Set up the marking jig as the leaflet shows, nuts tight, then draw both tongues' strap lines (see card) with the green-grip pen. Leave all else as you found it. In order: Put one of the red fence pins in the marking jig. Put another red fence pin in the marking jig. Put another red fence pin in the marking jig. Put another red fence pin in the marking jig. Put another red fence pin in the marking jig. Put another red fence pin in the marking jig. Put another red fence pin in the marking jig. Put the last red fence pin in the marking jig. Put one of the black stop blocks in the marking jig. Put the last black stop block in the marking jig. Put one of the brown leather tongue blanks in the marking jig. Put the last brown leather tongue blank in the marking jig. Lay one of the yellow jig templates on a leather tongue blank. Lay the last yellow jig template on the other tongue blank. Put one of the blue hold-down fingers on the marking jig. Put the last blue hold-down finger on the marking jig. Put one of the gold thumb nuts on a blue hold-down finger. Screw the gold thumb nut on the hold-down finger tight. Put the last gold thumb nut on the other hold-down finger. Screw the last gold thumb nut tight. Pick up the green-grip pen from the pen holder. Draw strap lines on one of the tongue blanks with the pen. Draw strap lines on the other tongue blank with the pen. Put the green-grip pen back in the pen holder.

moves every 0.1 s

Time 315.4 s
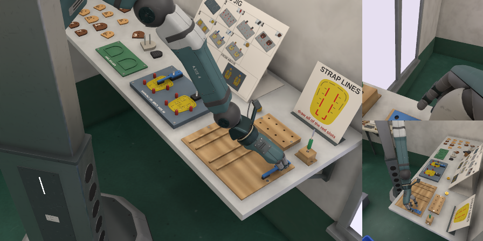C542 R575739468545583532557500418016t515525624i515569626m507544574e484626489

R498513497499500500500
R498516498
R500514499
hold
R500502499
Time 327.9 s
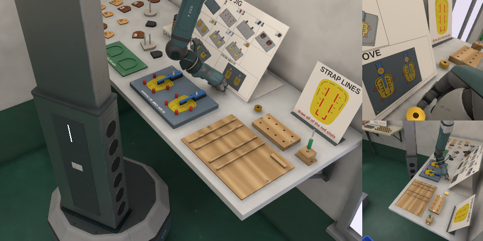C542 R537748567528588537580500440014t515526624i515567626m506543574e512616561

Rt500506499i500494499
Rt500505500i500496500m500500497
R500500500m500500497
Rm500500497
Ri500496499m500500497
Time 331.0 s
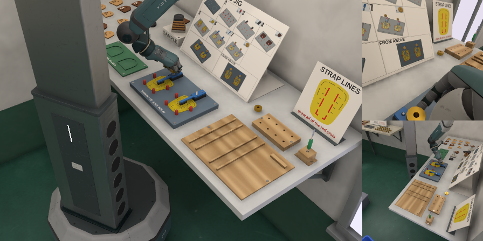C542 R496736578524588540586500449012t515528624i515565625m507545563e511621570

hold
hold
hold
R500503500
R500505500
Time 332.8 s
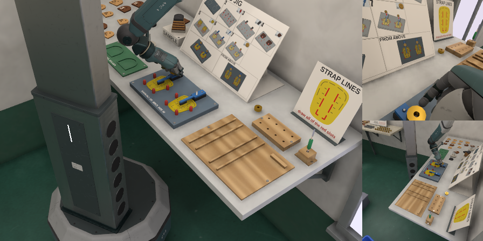C542 R495738578524588540586500449026t515518624i515575625m507544572e511623570

R500500500499499500500i500501500
R500499500497497501500
R499499501494493502500t500498500i500502500
R498499501491490502500
R498498501489487502500t500497500i500502500
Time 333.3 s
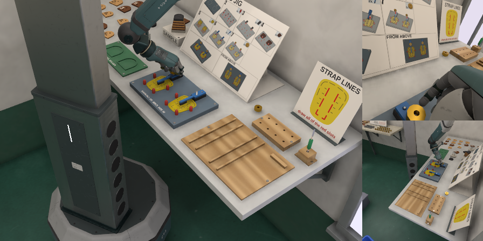C542 R495738579520591536589498455028t515518624i515576625m507544574e511621571

R498498501488486503500
R498499501488486503500t500497500i500503500
R498499502489486503500i500502500
R497498502489485503500t500497500i500503500
R497498502489485503500
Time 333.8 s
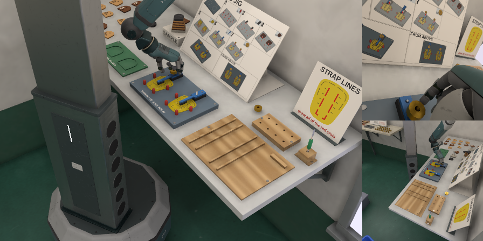C542 R493737578507598517598496483033t515514624i515580625m507544574e513616573

R498499502489486503500t500498500i500503500
R498499502490486503500t500498500
R498499502491488503500
R498500501494491502500
R498500499496495501500
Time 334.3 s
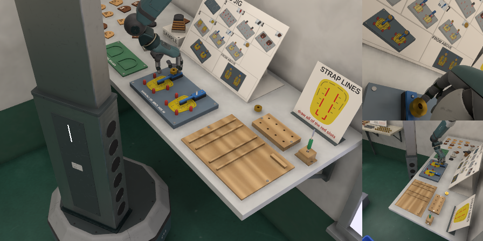C542 R492737578501600502600499505037t515511624i515583625m507544574e513612576

R496500495499500501500
R494500492500504501500
R492500492500504500500
R490500494500503500500i501498500
R489500497i501497500
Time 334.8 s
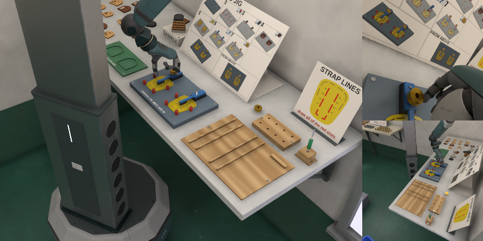C542 R489737575500600500600500504038t515511624i515585625m507544574e513614572

R488500500500500500500i501497500
R488500503500498500500i501496500
R490500506500496500500i501495500
R493500510500495500500i502495500
R497500512500494500500
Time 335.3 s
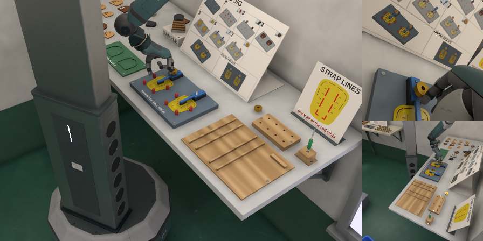C542 R483737576500600500600500506037t515511624i514581625m507544574e512617575

R501501513500494500500
R505501512500494500500i502503501
R508501511500495500500i501505501
R511500508i501507501
R513500505i500508500
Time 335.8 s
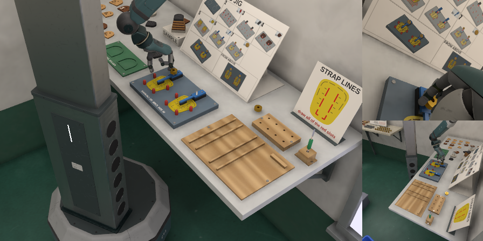C542 R485737581500600500599500515034t515511624i517577626m507544574e512615582

R514500501i499509500
R513500497500502500500i499510500
R511500494500504500500i498509500
R508500490500505500500
R504500489500505500500i498501499
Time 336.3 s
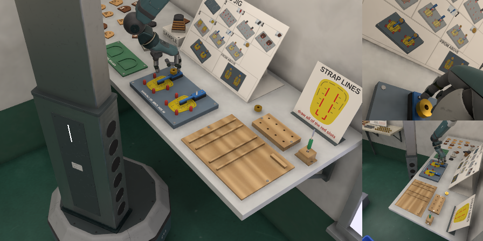C542 R490737580499600500599501511040t515511624i516588626m507544574e513612579

R501500489500505499500i499497500
R497500490500505499500i499495500
R494500491500504500500
R491500493500503500500i500496500
R489500496i500495500
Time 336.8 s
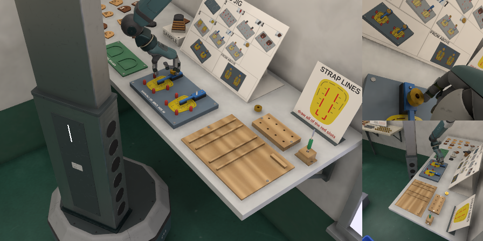C542 R489737575500600500600500503039t515511624i515585625m507544574e513614572

R488500500
R489500503500498500500i501496500
R490500506500496500500
R493500509500495500500i502496500
R497501512500494500500i503498500
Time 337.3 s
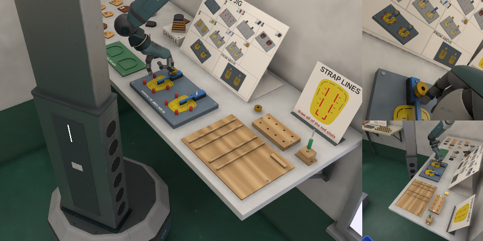C542 R483737576500600500600500506036t515511624i514580625m507544574e512617575

R501501513500493500500
R505501512500494500500i502503500
R508500511500495500500i501505500
R511500508i501507501
R513500505i500508501
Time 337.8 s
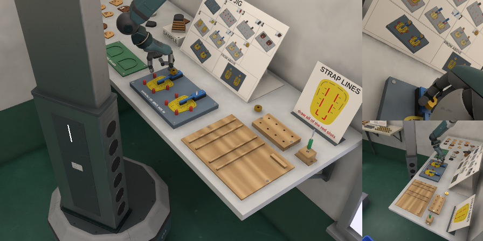C542 R485737582500600500599500515034t515511624i517576625m507544574e512615582

R513500501500501500500i499510501
R513500497500502500500i499509500
R511500494500503500500i498508499
R508501491500505500500i498505499
R504500489500505500500
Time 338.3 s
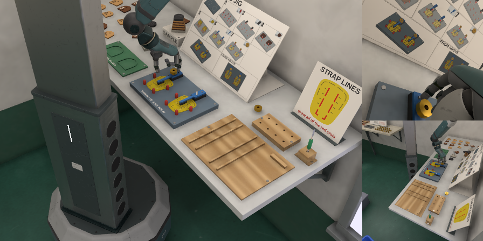C542 R490737580500600500599500511040t515511624i516588625m507544574e513612579

R501500488500505500500i499497500
R497500489500505500500i499495500
R494500491500504500500
R491500494500503500500i500496500
R489500496
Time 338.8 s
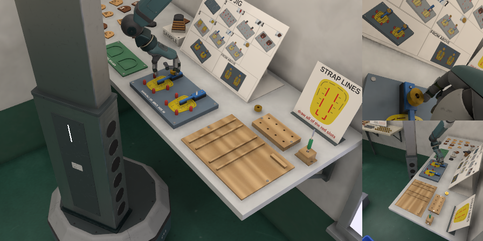C542 R489737575500600500600500503039t515511624i515585625m507544574e513614572

R488500500500500500500i500496500
R489500503500498500500
R490500506500496500500i501495501
R492500509500495500500
R496500512500494500500i503497501
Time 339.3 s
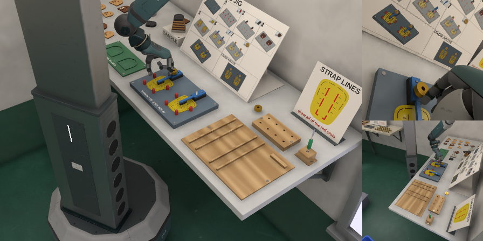C542 R483737576500600500600500506036t515511624i513580626m507544574e512617575

R501501513500494500500i503500500
R505501512500494500500i502503500
R508501511500495500500i502505500
R511500508i501507500
R513500505i500508500
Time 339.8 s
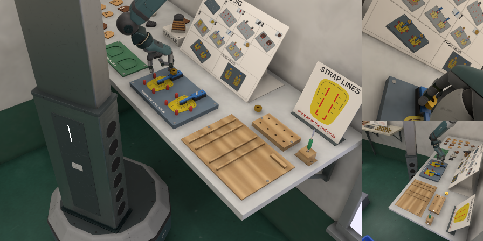C542 R485738582500600500599500515034t515511624i517577626m507544574e512616582

R513500501i499509500
R513500497500502500500i499509500
R511500494500504500500i498508500
R508500491500505500500
R505500491500504500500
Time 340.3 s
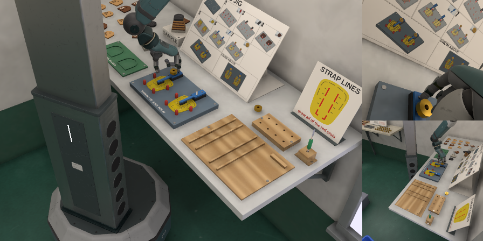C542 R490738581500600500599500512039t515511624i517587626m507544574e513613579

Ri498499499
Ri499496500
hold
Ri500495500
R500500497500501500500i500495500
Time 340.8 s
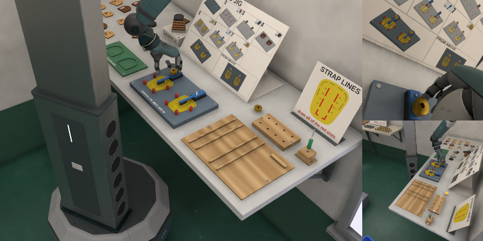C542 R491738579500600500600500509039t515511624i515586625m507544574e513612577

R499500493500503500500
R496500491500504500500i500495500
R493500491500504500500
R490500494
R489500497500501500500i501495500
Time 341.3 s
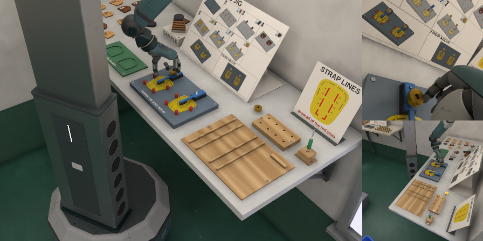C542 R489738575500600500600500504038t515511624i514584625m507544574e513614572

R488500500
R488500503500498500500
R489500506500496500500i502494500
R492501510500495500500
R496501512500494500500
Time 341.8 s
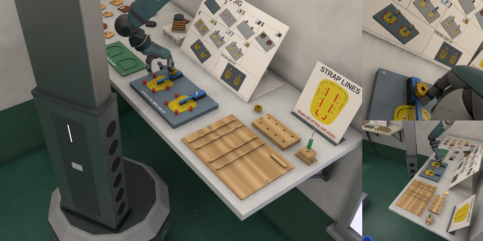C542 R483738577500600500600500507035t515511624i514578625m507544574e512617575

R501501513500494500500i502502500
R505500512500494500500i502504501
R508500511500495500500i501506501
R511500508i500508501
R512500505i499508500
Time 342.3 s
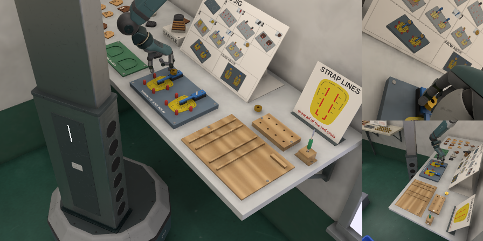C542 R485738582500600500599500515034t515511624i517577626m507544574e512615582

R513500501i499509500
R513500497500502500500i498509500
R511500494500504500500i498508499
R508500491500505500500
R504500489500505500500i499500499
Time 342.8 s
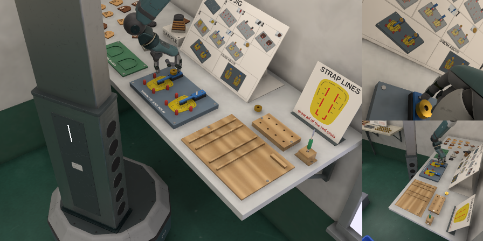C542 R491738580500600500599500511040t515511624i515587625m507544574e513612579

R500500489500505500500i500497500
R497500490500504500500i500496501
R494500491500504500500
R491500493500503500500i500496500
R489500496
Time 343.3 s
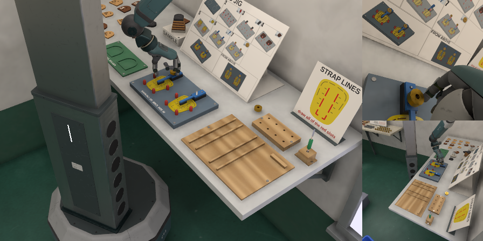C542 R489738575500600500600500503039t515511624i515585626m507544574e513614572

R488500500i500496500
R488500503500498500500i501495500
R490500506500496500500
R492501510500495500500i503494500
R496501512500494500500
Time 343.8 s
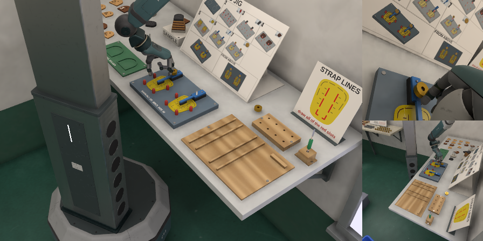C542 R483738576500600500600500506036t515511624i514579625m507544574e512617575

R501501514500493500500i503500501
R505500513500494500500i502503501
R508500510500495500500i501506501
R511500508i500507500
R513500505i500508500
